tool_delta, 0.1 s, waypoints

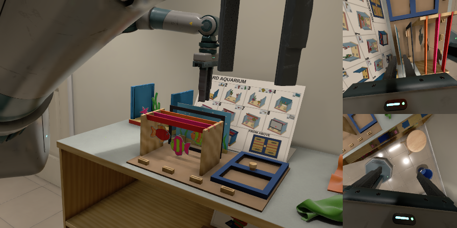R 113 40 405, 0 100 -1, 34 -1 -94, 128. L 133 220 1061, -1 100 1, -56 0 -83, 24. Base. Camera 423, 1 26 96, 100 -5 0

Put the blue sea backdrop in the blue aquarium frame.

R500499500501500500500 L502501509500501500500 B500501500
